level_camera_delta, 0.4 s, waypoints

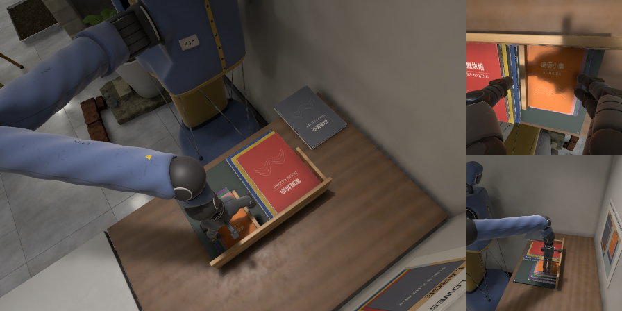R -93 881 206, 17 98 10, -82 20 -54, 120, tips 0 -71 177, 15 72 178, -15 72 177. Base. Camera 992, -9 90 43, 99 10 0

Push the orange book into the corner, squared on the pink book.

R495500497500500500494t500500500i500495501m500493501 B500500500
